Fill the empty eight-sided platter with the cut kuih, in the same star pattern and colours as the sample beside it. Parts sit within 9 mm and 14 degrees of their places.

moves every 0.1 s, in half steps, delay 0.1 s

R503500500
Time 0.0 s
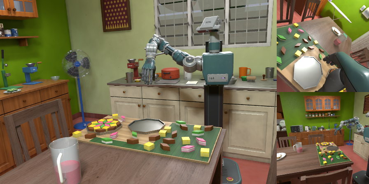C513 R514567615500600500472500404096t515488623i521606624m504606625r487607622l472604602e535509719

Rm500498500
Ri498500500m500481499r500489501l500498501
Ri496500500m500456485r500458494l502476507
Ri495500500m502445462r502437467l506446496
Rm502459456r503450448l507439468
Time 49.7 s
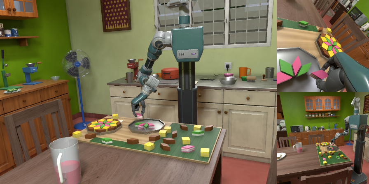C513 R492619601499600501404499474012t515527624i515565625m507543572r490540563l478539558e503574692

R521508482498490499500e499504490
hold
R502500501
hold
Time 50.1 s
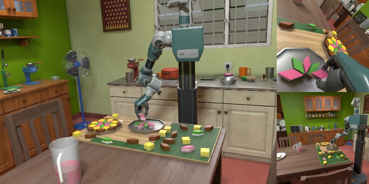C513 R496620598499600500405499468012t515527624i515565625m507543572r490540563l478539558e503576688

hold
Rt500501500
hold
R500506500500498500500
R499514502t500502500
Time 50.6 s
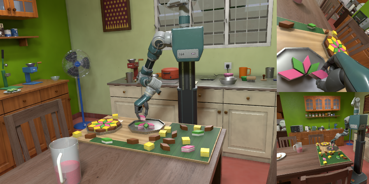C513 R496620598499600500405500468012t515527624i515565625m507543572r490540563l478539558e503576688

R499526502500498500500
R499532502
R502532501
R503526499i500498500
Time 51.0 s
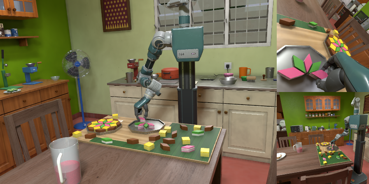C513 R495625598500600500406500467012t515527624i515565625m507543572r490540563l478539558e504576689

R503514499
hold
Rt500503499i500497499
hold
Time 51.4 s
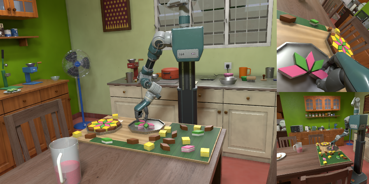C513 R495628598500600500406500467011t515528624i515564626m507543572r490540563l478539558e504576689

Rt500503500
Rt500502500
R502500501
hold
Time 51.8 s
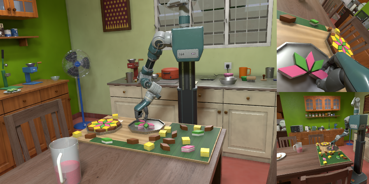C513 R495628598500600500406500467011t515528624i515564625m507543572r490540563l478539558e504576689

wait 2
R502502501t500501500i500499500
Rt500499500i500501500
R502502501
Rt500498500i500502500
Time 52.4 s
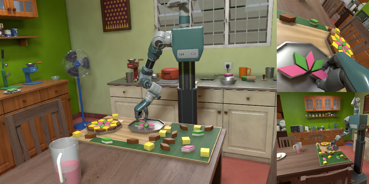C513 R495629598500600500406500467012t515527625i515565625m507543572r490540563l478539558e504576689

Rt500498500i500502500
R502496501t500497500i500503500
R502480501t500492500i500509500m500500501r500500501l500500501
R501466498502498501500t500492500i500509500m500500502r500500502
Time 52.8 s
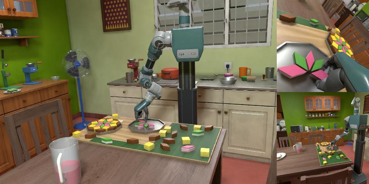C513 R495628599500600500406500467017t515524625i515568625m507543572r490540563l478539558e504576690

R495458490502494501500i500507500e476494492
R487462480500490500500l501500501
R471476463500486500500r500500501
R457490447500482500500
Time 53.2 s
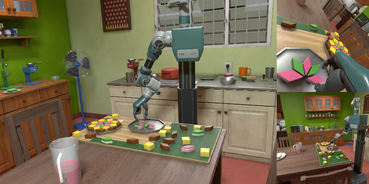C513 R493621596499600500407500462028t515517625i515576625m507543574r490540565l479539559e501575688

R443498429500480500500m499500501
R431500414500478500500e444492439
R425500408500478500500
R424498407500480500500
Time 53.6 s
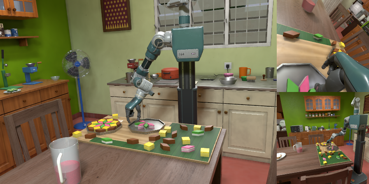C513 R479621579499600501414500448028t515517625i515576625m506543574r490540566l479539559e489574675

R425498408500480500500
R425498408497480501500
R427498409497480501500
R426500411497480501500
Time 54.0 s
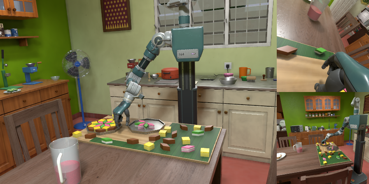C513 R463621561500600501422500437028t515517625i515576625m506543574r490540566l479539559e483572660

R428504412499478502500
R435512419499478502500
R449514438499480502500
R467514458500482500500
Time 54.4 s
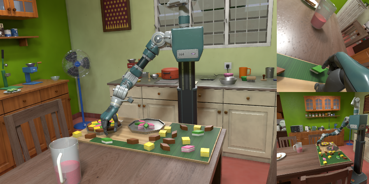C513 R450622545499600501432500427028t515517625i515576625m506543574r490540566l479539559e479569645

R484508480499488502500
hold
R503500502
hold
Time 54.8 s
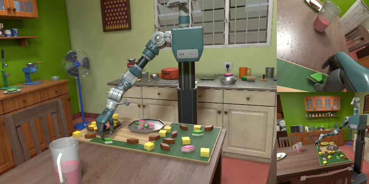C513 R447624542499600501436500423028t515517625i515576625m506543574r490540566l479539559e478568643

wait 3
R503500502
hold
R504498500
hold
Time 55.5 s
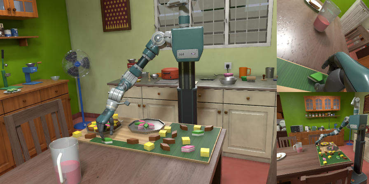C513 R448624542498600501436500423028t515517625i515576625m506543574r490540566l479539559e478568643

hold
hold
R501512503499498497500t500506500i500495500
R499526502
R499532502i500495500
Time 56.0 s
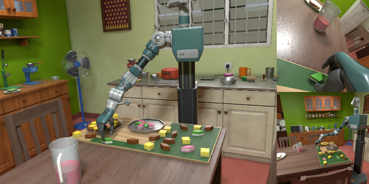C513 R448624542499600501436500423027t515518625i515575625m506543574r490540566l479539559e478568643

R500524500t500505500i500495500
R502512501t500505500i500495500
Rt500505500i499495500
Rt500505500i500495500
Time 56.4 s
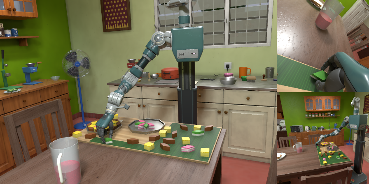C513 R447630542500600501437500423017t515525625i516569625m506543574r490540566l479539559e480569642

Rt500505500i500495500
Rt500501500i500499500
Rt500502499i500497499m500500499r500500499
Rm500500498l500500499
R502496501t500504499i500495499r500500498
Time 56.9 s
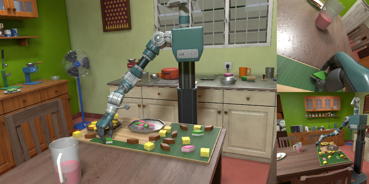C513 R447630542500600501437500423012t515528625i515566626m506543574r490540565l479539559e480569642

R502488501m500500498l500500499
R503478502500498500500i500497500l500500499
R507466507500490500500e477482514
R513458513500480500500
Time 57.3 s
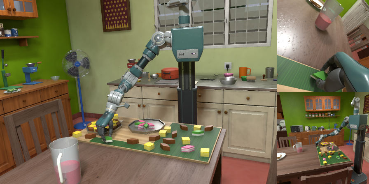C513 R448626542500600501439501421011t515528624i515565626m506543572r490540564l479539558e478568643

R519454522500470500500
R532458532500462500500
R542470543500458500500
R549484550500458500500
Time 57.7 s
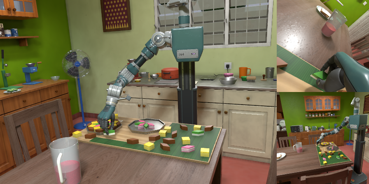C513 R453619548499600501459500409011t515529624i515565626m506543572r490540564l479539558e471561653

R551494553500460500500
R553498555500460500500
R553498555501458498500
R553498555501458498500
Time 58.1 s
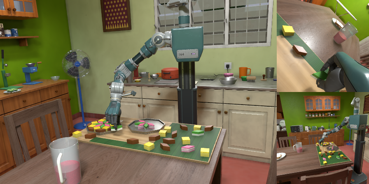C513 R463618558499600501486501401011t515529624i515565626m506543572r490540564l479539558e466554664

R551498553500460500500
R553500555500460500500
R553500555500458500500
R553498555501458498500
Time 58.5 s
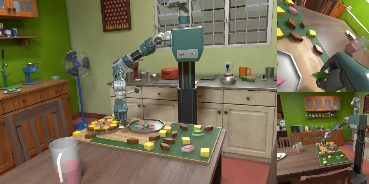C513 R471618568499600501510501401010t515529624i515565626m506543572r490540564l479539558e462547669

R553498552501460498500
R553498552500460500500
R553500555498458499500
R553500555500458500500
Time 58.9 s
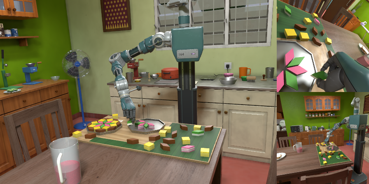C513 R481618578499600500538501407010t515529624i515565626m506543572r490540564l479539558e458537673

R553498555501460498500
R553498555500460500500
R553498555500458500500
R553500555500458500500
